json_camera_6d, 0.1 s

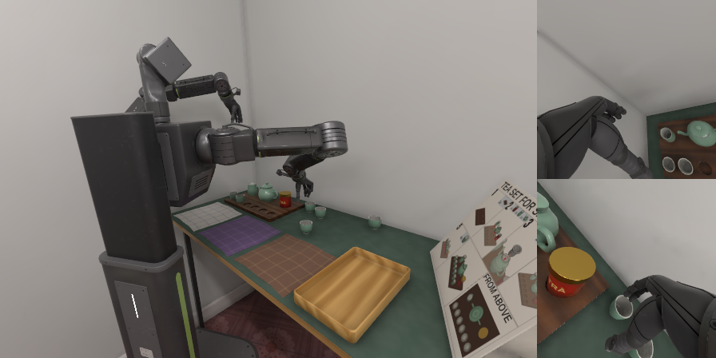R 159 85 1148, 5 96 27, 61 -24 76, 65, tips 12 0 104, 20 78 106, 5 78 106, -8 34 56, -18 32 50. L -158 -285 1225, 6 96 27, -30 27 -91, 81, tips 13 10 103, 18 -89 104, 3 -90 105, -11 -90 102, -24 -88 86. Base. Camera 483, -6 -96 -27
{"right": {"position": [0.159, 0.085, 1.148], "rotation": [-0.793, -0.123, 0.596, 0.607, -0.240, 0.758], "gripper": 0.065, "thumb": [0.012, 0.000, 0.104], "index": [0.020, 0.078, 0.106], "middle": [0.005, 0.078, 0.106], "ring": [-0.008, 0.034, 0.056], "little": [-0.018, 0.032, 0.050]}, "left": {"position": [-0.158, -0.285, 1.225], "rotation": [0.952, 0.026, -0.306, -0.302, 0.272, -0.914], "gripper": 0.081, "thumb": [0.013, 0.010, 0.103], "index": [0.018, -0.089, 0.104], "middle": [0.003, -0.090, 0.105], "ring": [-0.011, -0.090, 0.102], "little": [-0.024, -0.088, 0.086]}, "base": [0.000, 0.000, 0.000]}

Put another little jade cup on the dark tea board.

{"right": {"position": [0.196, 0.084, 1.172], "rotation": [-0.777, -0.130, 0.616, 0.627, -0.244, 0.740], "gripper": 0.065, "thumb": [0.012, 0.000, 0.104], "index": [0.020, 0.078, 0.105], "middle": [0.005, 0.078, 0.106], "ring": [-0.008, 0.034, 0.056], "little": [-0.018, 0.032, 0.049]}, "left": {"position": [-0.158, -0.285, 1.225], "rotation": [0.952, 0.025, -0.306, -0.302, 0.271, -0.914], "gripper": 0.081, "thumb": [0.013, 0.010, 0.103], "index": [0.018, -0.089, 0.104], "middle": [0.003, -0.090, 0.105], "ring": [-0.011, -0.090, 0.102], "little": [-0.024, -0.088, 0.086]}, "base": [0.000, 0.000, 0.000]}
